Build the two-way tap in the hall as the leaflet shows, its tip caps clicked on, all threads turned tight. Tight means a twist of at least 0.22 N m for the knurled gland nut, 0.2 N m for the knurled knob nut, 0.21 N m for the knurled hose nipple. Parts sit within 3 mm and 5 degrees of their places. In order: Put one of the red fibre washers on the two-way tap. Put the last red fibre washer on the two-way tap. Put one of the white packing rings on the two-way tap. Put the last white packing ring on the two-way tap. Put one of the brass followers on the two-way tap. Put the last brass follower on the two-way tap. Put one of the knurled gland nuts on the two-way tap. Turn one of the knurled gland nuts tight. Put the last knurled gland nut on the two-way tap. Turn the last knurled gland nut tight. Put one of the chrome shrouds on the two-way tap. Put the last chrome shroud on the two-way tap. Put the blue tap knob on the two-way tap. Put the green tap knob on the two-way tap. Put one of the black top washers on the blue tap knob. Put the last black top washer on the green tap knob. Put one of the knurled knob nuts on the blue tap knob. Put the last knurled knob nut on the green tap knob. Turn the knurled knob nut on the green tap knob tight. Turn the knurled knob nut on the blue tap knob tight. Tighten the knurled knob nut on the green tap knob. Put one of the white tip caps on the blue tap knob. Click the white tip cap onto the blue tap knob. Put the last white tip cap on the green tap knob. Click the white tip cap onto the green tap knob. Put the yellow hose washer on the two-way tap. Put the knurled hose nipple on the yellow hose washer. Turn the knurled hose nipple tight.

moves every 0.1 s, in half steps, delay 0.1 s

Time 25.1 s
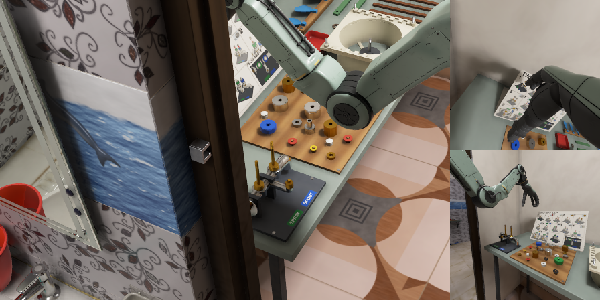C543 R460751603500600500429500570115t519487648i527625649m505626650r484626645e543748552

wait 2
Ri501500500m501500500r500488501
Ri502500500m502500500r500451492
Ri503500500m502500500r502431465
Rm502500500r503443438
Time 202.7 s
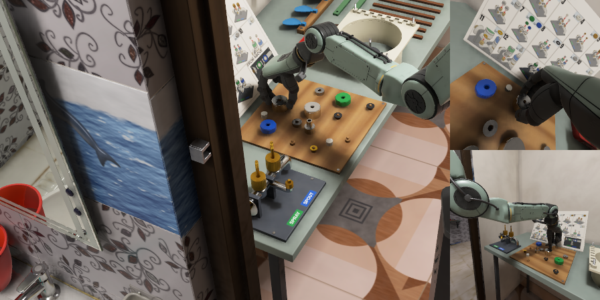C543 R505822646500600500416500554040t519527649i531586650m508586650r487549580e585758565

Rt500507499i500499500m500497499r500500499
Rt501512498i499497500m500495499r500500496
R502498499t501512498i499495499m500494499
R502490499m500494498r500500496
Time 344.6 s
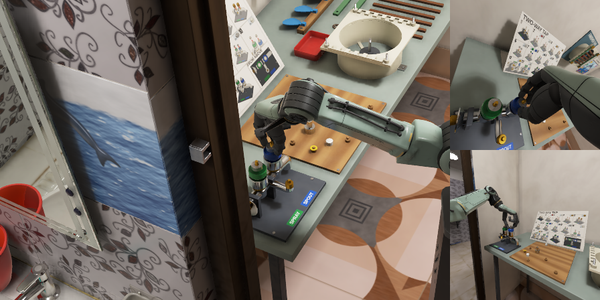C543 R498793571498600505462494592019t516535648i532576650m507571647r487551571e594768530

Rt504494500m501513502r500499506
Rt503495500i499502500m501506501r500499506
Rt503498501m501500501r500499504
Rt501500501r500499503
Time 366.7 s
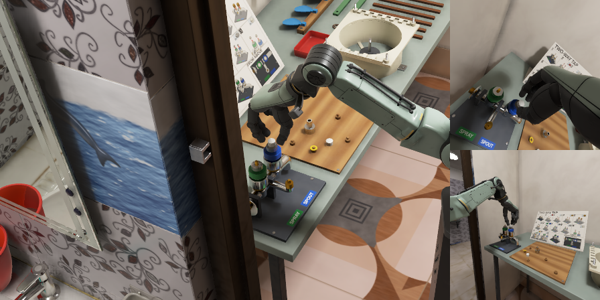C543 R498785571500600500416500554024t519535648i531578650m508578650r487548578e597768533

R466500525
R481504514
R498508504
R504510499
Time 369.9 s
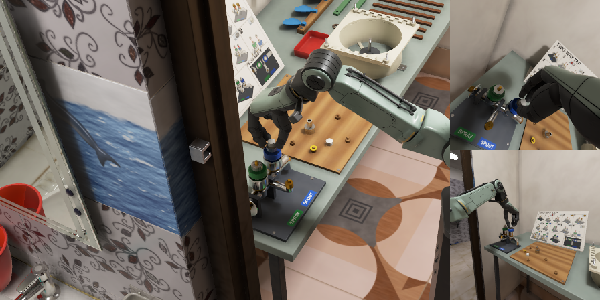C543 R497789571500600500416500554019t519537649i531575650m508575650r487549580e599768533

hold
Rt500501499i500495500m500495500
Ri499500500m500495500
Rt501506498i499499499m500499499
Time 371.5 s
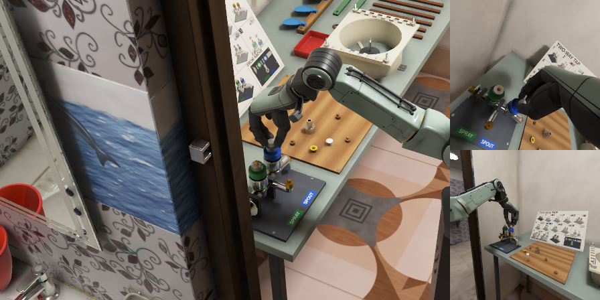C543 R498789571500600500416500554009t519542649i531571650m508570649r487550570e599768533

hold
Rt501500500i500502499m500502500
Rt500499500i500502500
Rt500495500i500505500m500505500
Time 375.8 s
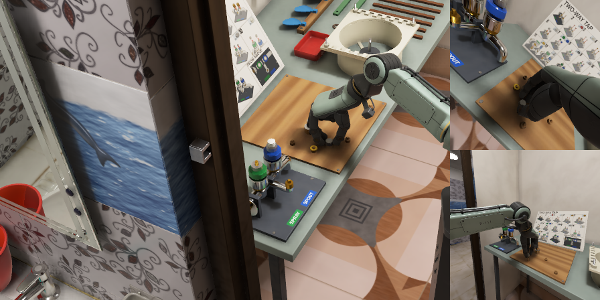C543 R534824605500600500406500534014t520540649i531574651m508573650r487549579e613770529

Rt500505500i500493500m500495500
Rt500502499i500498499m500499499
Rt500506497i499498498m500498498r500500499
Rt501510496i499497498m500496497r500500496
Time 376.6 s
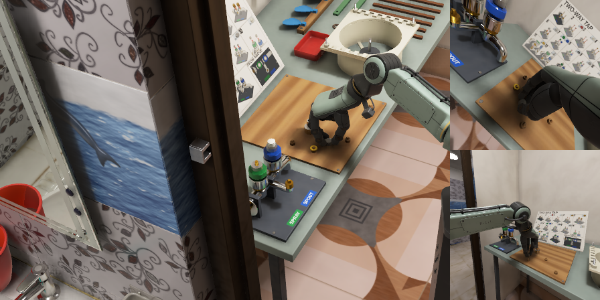C543 R534824605500600500406500534009t520543648i531571650m508570650r487549575e613770529

R498460497r500501497
R491442492
R479428478500504500500m500496498r500501497
R467424465499506498500
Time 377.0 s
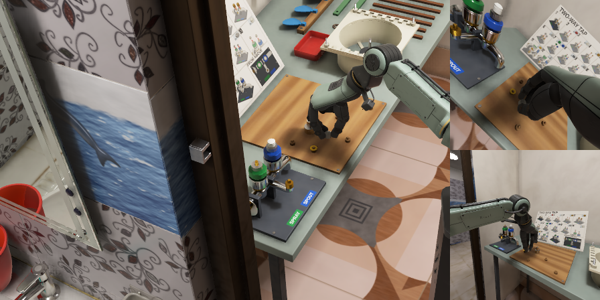C543 R533813604500600500406499535009t520543648i531571650m508570650r487550571e613770529

R458426454499506498500r500501497
R453428450500506500500
R451432447498508501500
R448436446498508501500
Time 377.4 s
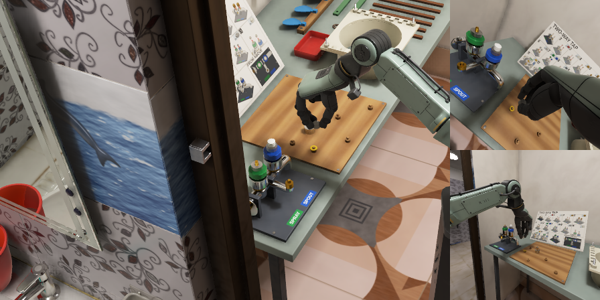C543 R525798595500600501408500539009t520543648i531571650m508570650r487551568e611770530

R444444442500508500500
R441452437500508500500
R438464434498508501500
R435474432497508500500
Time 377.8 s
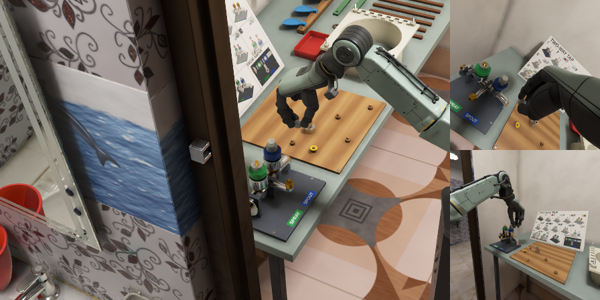C543 R512786582500600501411500545009t520543648i531571650m508570650r487551568e606769532

R433486430497508500500
R433494430498508501500
R436498430500506500500
R441500437500504500500
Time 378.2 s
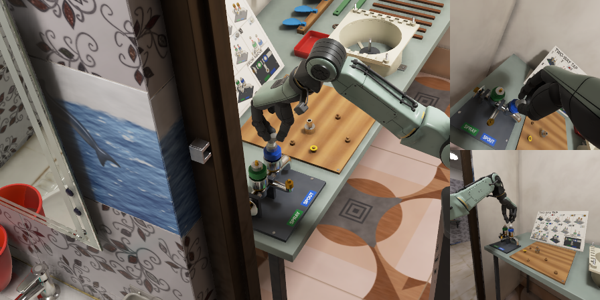C543 R496782564500600500414500552009t520543648i531571650m508570650r487551568e594767532

R461512457
R481520477
R494514492500500503500
R500504500
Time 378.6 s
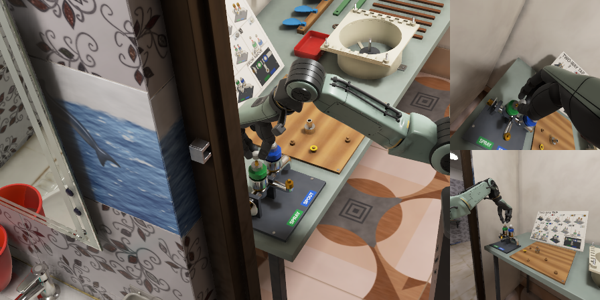C543 R488784556501600500415501553009t520543648i531571650m508570650r487551568e591767531

hold
hold
R501504502
R501506502
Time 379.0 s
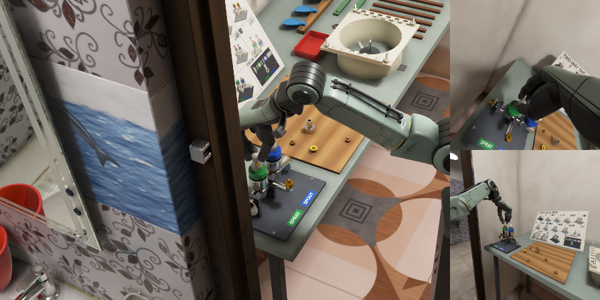C543 R488785556500600500415500553009t520543648i531571650m508570650r487551568e592767531

R501508502
R500508500
R500508500
R500506500
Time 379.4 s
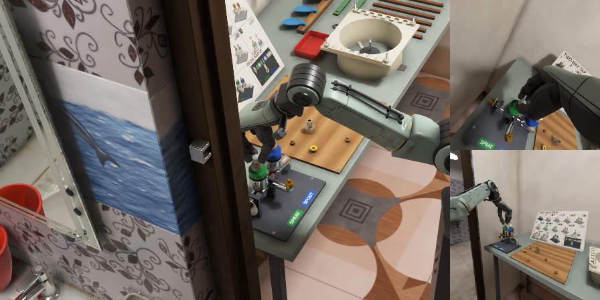C543 R488786556500600500415500553009t520543648i531571650m508570650r487551568e592767531

Rt501508498r500501500
R500502500
hold
hold
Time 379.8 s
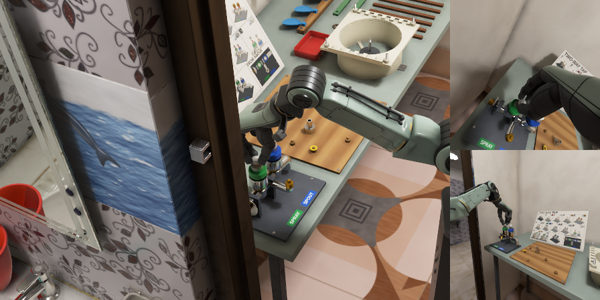C543 R488787556500600500415500553009t520542649i531571650m508570650r487552568e593767531

Rt501506499i499497499m500497499
Rt500502500i500499500m500499500
Rt500500499i500501500m500501500
Rt500500499
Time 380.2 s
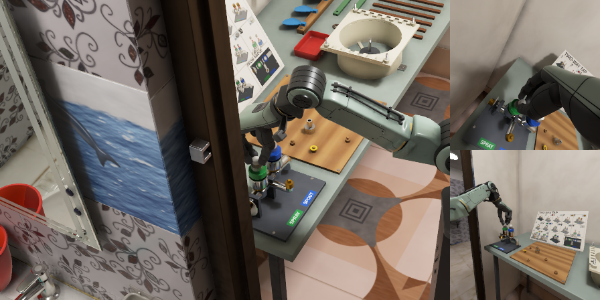C543 R488787556500600500415500553010t520542649i531571650m508571650r487552568e593767531

Rt500499500i500501500m500501500
Rt500499500i500501500m500501500
Rt500497500i500503500m500503500
Rt500494500i500506500m500506500r500499503
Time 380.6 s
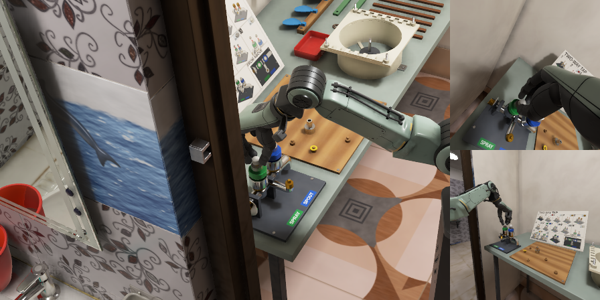C543 R488787556500600500415500553013t520540649i531572650m508572650r487552568e593767531

Rt500495500i500505500r500499506
Rr500499506
Rr500499506
Rr500498505
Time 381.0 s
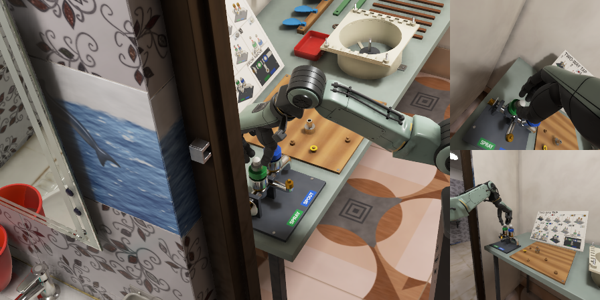C543 R488787556500600500415500553024t520535649i531578650m508578650r487550574e593767531

R500496500r500498505
R500484500
R497474502
R481480514
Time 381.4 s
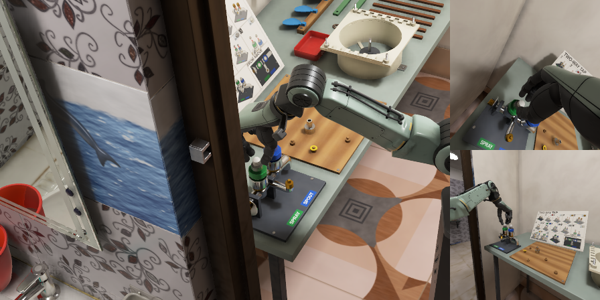C543 R488786556500600500415499553024t520535649i531578650m508578650r487548579e592767531

R465492526
R473502520
R490506507
R502510499
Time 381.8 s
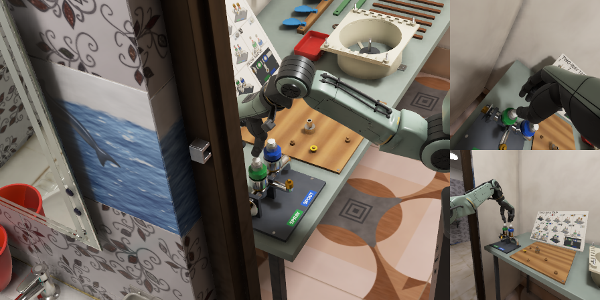C543 R483783560500600500415500553024t520535649i531578650m508578650r487548580e586765533

R503514498
R502516499
R500524500
R500530500t499498501
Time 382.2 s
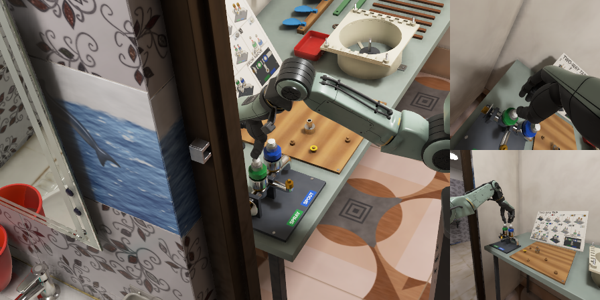C543 R483785560499600500415499553023t520536648i531578650m508578650r487548580e587766533

R501536502
R501538502t500498501
hold
Rt500496502
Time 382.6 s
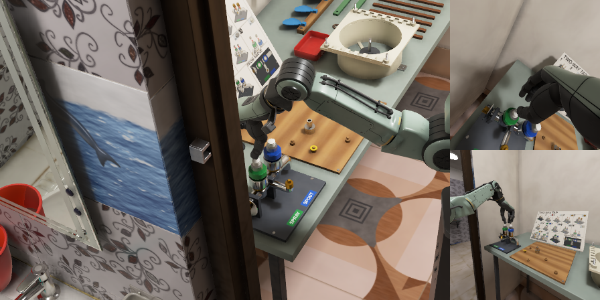C543 R483785560499600499415500553023t519537648i531578650m508578650r487548580e586765533

hold
R501534502t501498502i500497500m500497500
R501518502t501499500i499498499m500499499
R501502502t501506499i499495499m500496499r500500499
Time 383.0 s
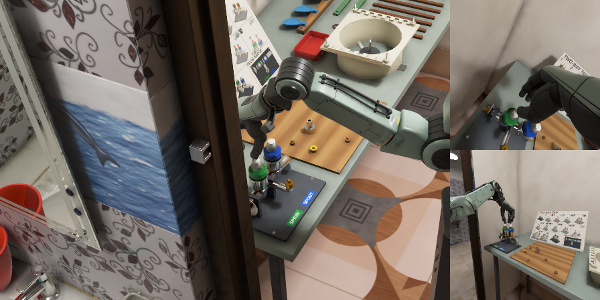C543 R483785560500600499415500553022t519536648i531577650m508577650r487548580e586765533

R500494503t501512496i499493498m500493497r500500496
R504490499t502519495i499491498m500491497
R524492485t499495502i501503501m500502501r500500502
R537498473i501506502
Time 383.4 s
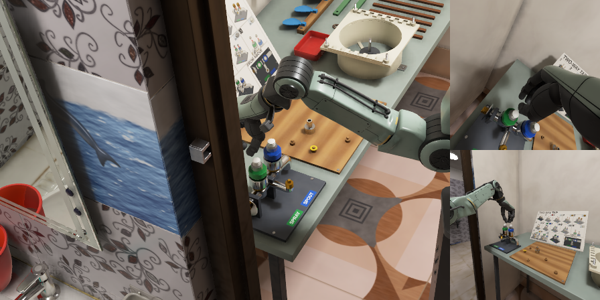C543 R483784560500600500415500553002t521548645i530569648m508570647r487548576e586766533

R526506481t499488503
R508512494
R498520501
R498524501
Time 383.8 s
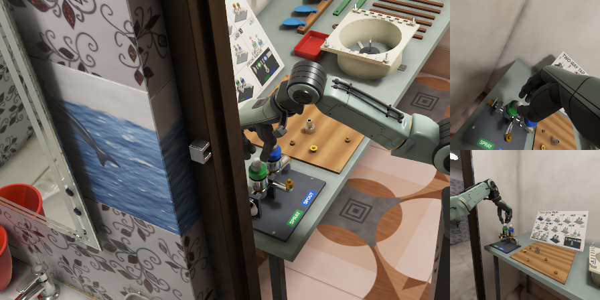C543 R488785556499600500415499553018t519537649i531575650m508575650r487548580e592767531

R500520500
R502512499
hold
R500502500
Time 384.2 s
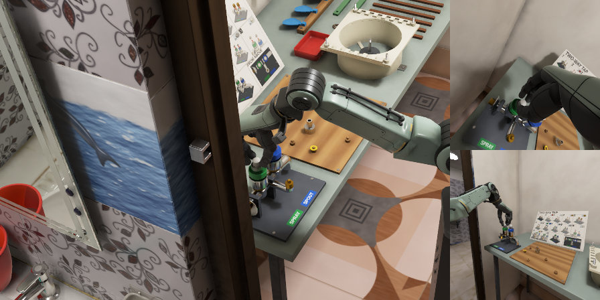C543 R488789556500600500415500553019t520537648i531575650m508575650r487548580e593767531

hold
hold
Rt500502500i500498500m500499500
Rt500505500i500495500m500495500
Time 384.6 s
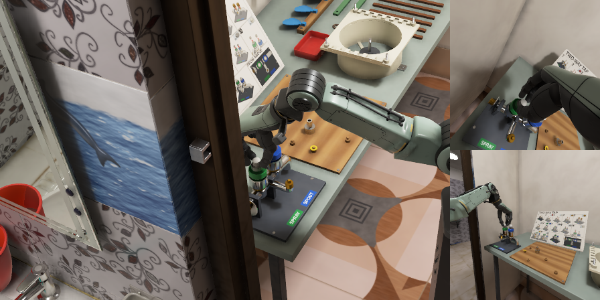C543 R488789556500600500415500553019t520537648i531575650m508575650r487548580e594767531

Ri500494500
Rt500504500i500494500m500495500
Rt500499500i500494500m500495500
Rt500503499i499498499m500499499
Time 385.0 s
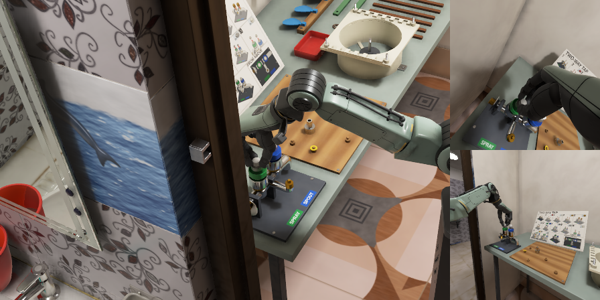C543 R488789556500600500415500553011t520540649i531569651m508570650r487548580e594767531

Rt501508497i499498498m500498498r500500498
Rt501512497i499497498m500497498r500500496
hold
R498494501i499495499r500500496
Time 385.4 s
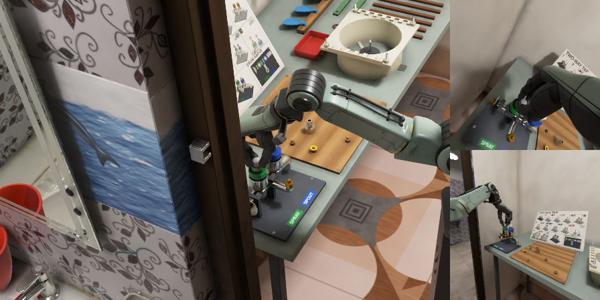C543 R488789556500600500415500553009t520541648i531569650m508570649r487548578e594767531

R498490501r500500497
R498490501i499495498r500500497
Rr500500497
hold
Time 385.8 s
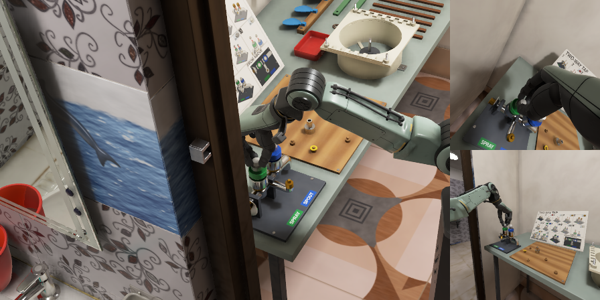C543 R488789556500600500415500553009t520541649i531569650m508570650r487548574e593767531

Rr500501497
Rt501508498i499497499
Rt500503500i500499500m500499500r500500501
Rt500499500i500501500m500501500
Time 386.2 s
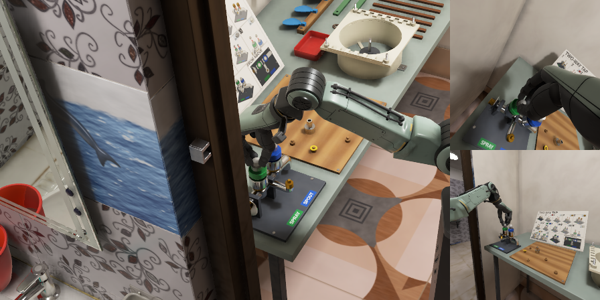C543 R488788556500600500415500553010t520541649i531569650m508570650r487549570e593767531

hold
Rt500500499i500501500m500501500
Ri500502500m500502500
Rt500497500i500503500m500504500
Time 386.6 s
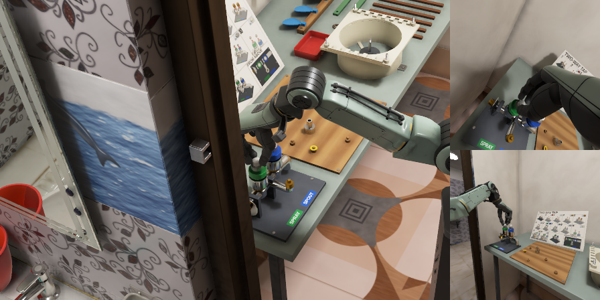C543 R488788556500600500415499553013t520539649i531570650m508571650r487549572e593767531

Rt500494500i500507500m500506500r500500502
Rm500505500r500500505
Rt500498500r500500506
Rr500500505
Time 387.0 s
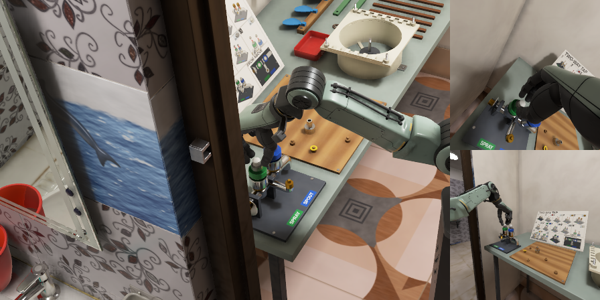C543 R488788556500600500415500553024t519534649i531577650m508577650r487548575e593767531

Rt500501500
R501498502
R502484503r500500501
R509470508
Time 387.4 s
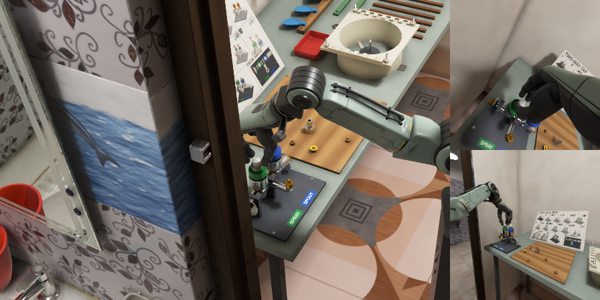C543 R488787557500600500415499553024t520534649i531577650m508577650r487548579e592767531

R528474531500506500500
R548486559499510498500
R561496572499514498500
R563500578500516500500
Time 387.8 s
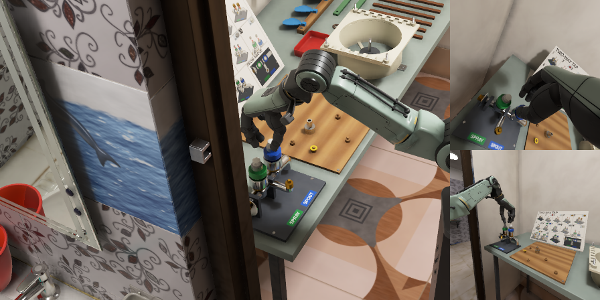C543 R497783568500600500419500559024t520534649i531577650m508577650r487548580e596768533

R565504578500518500500
R564508577502520499500
R559524573502522499500
R557540570502522499500
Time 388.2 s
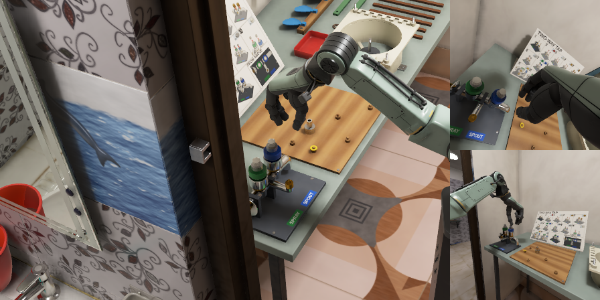C543 R510784583499600500427500569024t519534649i531577650m508577650r487548580e602769533

R551558562502522499500
R542572551502520499500
R533582541502518499500
R524586529502516499500
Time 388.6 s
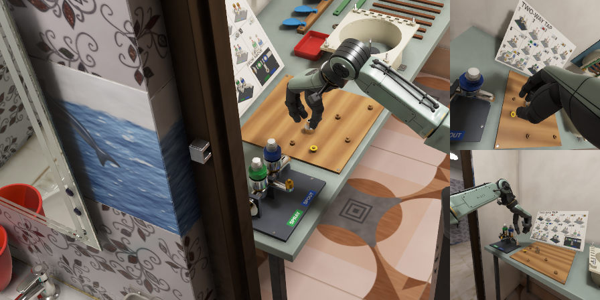C543 R520798596500600499439501579024t519534649i531577650m508577650r487548580e609769531

R516580518503510500500
R510568510503506500500
R504552505
R500538500
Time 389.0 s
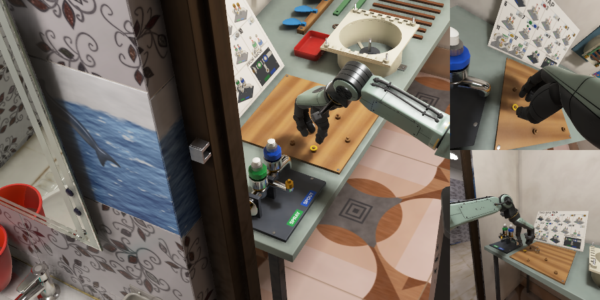C543 R524814600500600500445500583024t519534649i531577650m508577650r487548580e613770528

R499522498
hold
R500500500
hold
R500502500
R500510500
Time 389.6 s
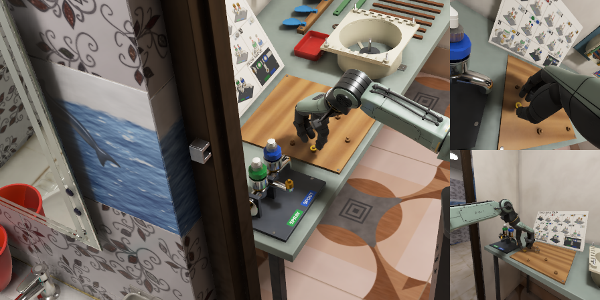C543 R524818600500600500445500583024t519534649i531577650m508577650r487548580e614770527

R500520500
R500524500
R500522500
R502516499
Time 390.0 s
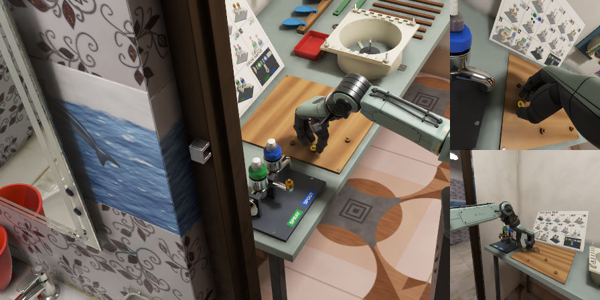C543 R524823600500600500445500583024t519534649i531577650m508577650r487548580e614770527

R500510500
R500506500
hold
hold
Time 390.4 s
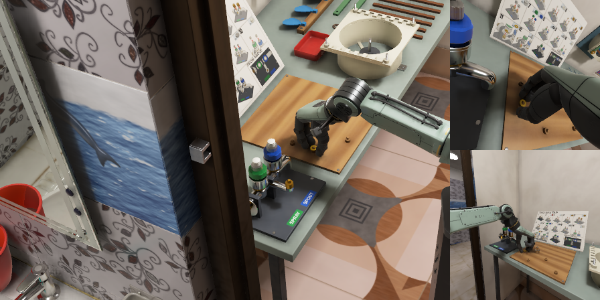C543 R524824600500600500445500583024t519534649i531577650m508577650r487548580e614770527

R500502500t500504500i500497500m500497500
Rt500506500i500495500m500495500
Rm500495500
Rt500506500i500495500m500495500
Rt500506500i500495500m500495500
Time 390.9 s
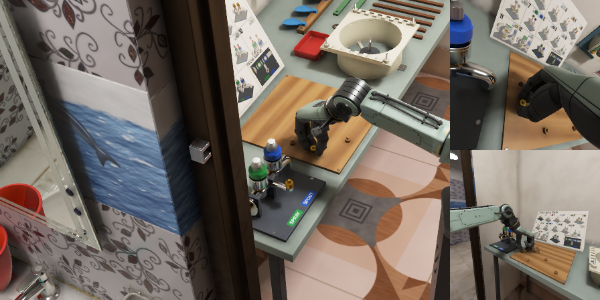C543 R524824600500600500445500583015t519538649i531572650m508572650r487548580e614770527

R501502502t500507499i500495500m500495500
Rt500503499i499494500m500499500
R500502500t500506498i499498499m500498499r500500499
Rr500500497
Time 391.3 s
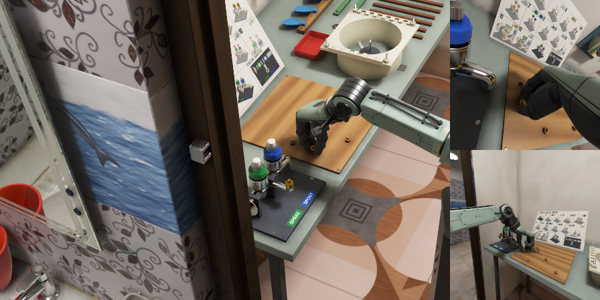C543 R524824600500600500445500583010t519540650i531569651m509569651r487548580e614770527

hold
R500496500r500500497
R500490500
R500482500r500501498
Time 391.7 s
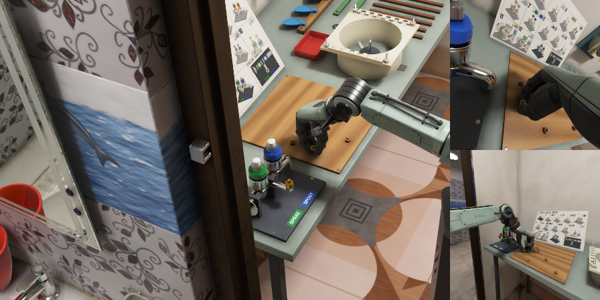C543 R524824600500600500445500583010t519541649i531569650m509570650r487548577e614770527

R499472498
R495450486500502500500
R487432470501506502500
R480432445504510502500
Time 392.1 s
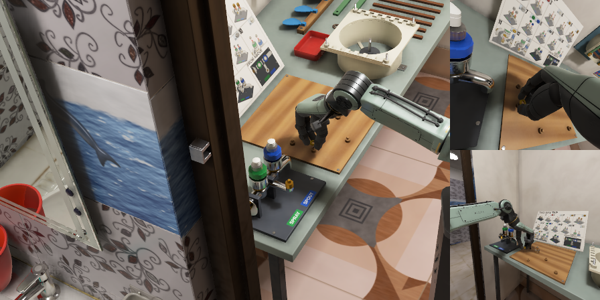C543 R523817599500600500445500584010t519541649i531570650m509570650r487549575e614770527

R473440426507514502500
R467446418508516504500
R465448416508518504500
R465450416508520504500
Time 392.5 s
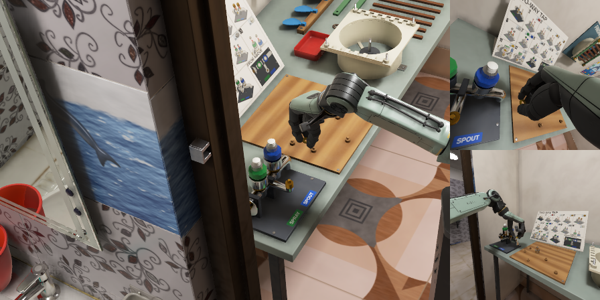C543 R517801582497600507456493589010t519541649i531570650m509570650r487549575e614770527

R465452416508520504500
R464456415508518504500
R465462412507516502500
R471496430506512501500
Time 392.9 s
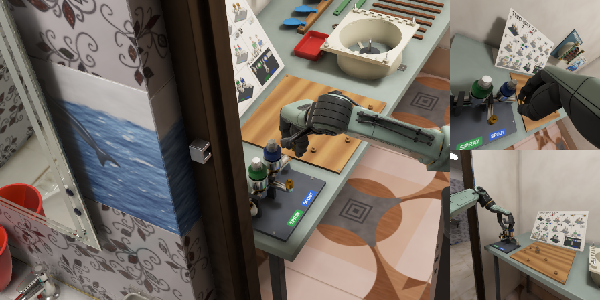C543 R509791563495599515470484594010t519541649i531570650m509570650r487549575e604769527

R482536459502508499500
R491552482500504500500
R498546494
R500538500
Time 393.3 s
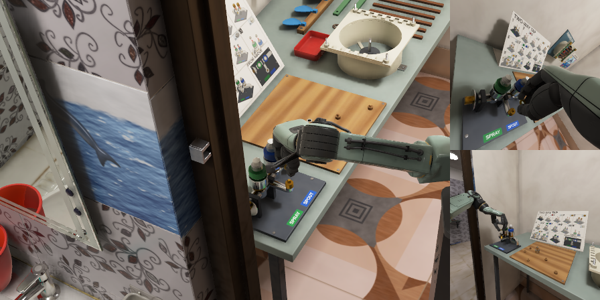C543 R506798555496598518475482595010t519541649i531570650m509570650r487549575e603769526

R500534500
R499522498
hold
hold
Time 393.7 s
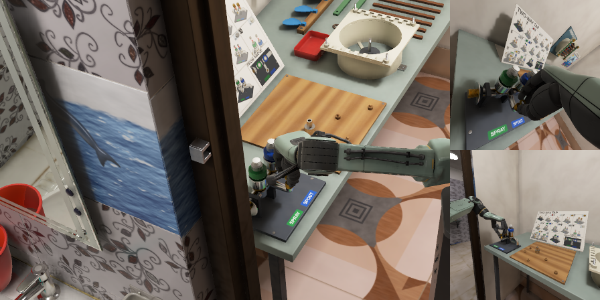C543 R506804555495598517475482595010t519541649i531570650m509570650r487549575e604769526

hold
hold
R503502500
R503504500
hold
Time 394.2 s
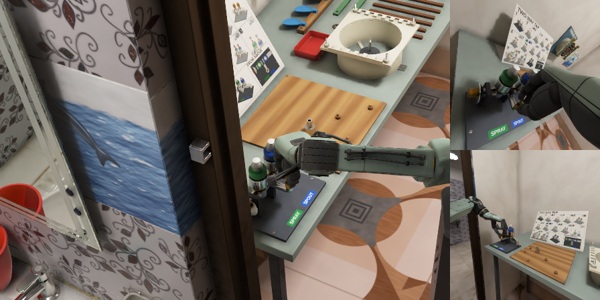C543 R506804555495598517475482595010t519541649i531570650m509570650r487549575e605769526

R502502499
R500504500
R500506500
R500506500
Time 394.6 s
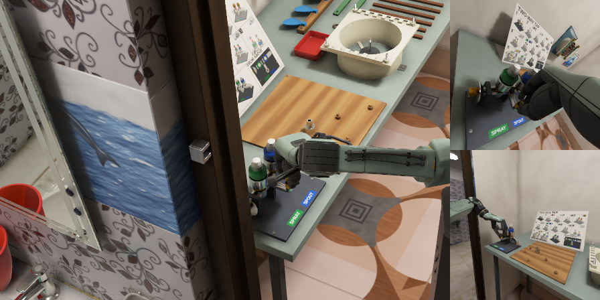C543 R506805555495598517475482595010t519541649i531569650m509570650r487549575e605769526

hold
R501504502
R501502502
hold
